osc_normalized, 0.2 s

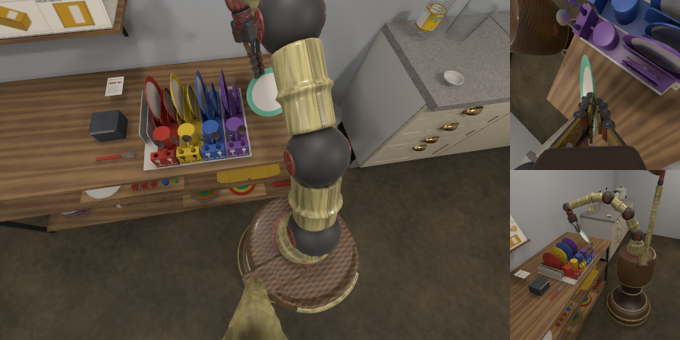R 633 -138 245, -33 -14 -93, 88 31 -36, 3. Base. Camera 33 165 837, 36 -18 -92, -43 -90 0

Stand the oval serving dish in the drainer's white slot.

[-0.018, 0.181, 0.239, 0.028, -0.133, 0.177, 0.99, 0.000, 0.000, 0.000]
